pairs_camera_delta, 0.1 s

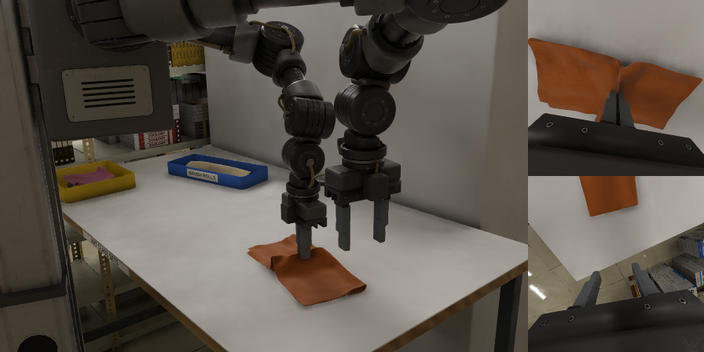R 157 99 830, 4 96 29, 91 -15 37, 55. L 84 160 1096, 3 96 29, 42 25 -87, 2. Base. Camera 514, -4 -96 -29

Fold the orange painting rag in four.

R: position x=+0 y=+0 z=+0 rotation rx=-0.1 ry=-0.1 rz=+0.0 | L: position x=+0 y=+11 z=+2 rotation rx=+0.0 ry=+0.0 rz=+0.0 grip=-2 | base forward=+0 left=+0 turn_left=+0.0
